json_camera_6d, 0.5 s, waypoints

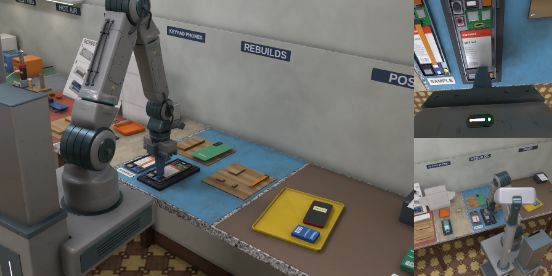R -155 111 1557, -3 91 40, 76 28 -58, 0. Base. Camera 771, 3 -91 -40
{"arm": {"position": [-0.155, 0.111, 1.557], "rotation": [0.645, -0.288, 0.708, 0.764, 0.285, -0.580], "gripper": 0.000}, "base": [0.000, 0.000, 0.000]}

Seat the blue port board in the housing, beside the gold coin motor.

{"arm": {"position": [-0.157, 0.117, 1.557], "rotation": [0.652, -0.289, 0.701, 0.758, 0.283, -0.588], "gripper": 0.000}, "base": [0.000, 0.000, 0.000]}
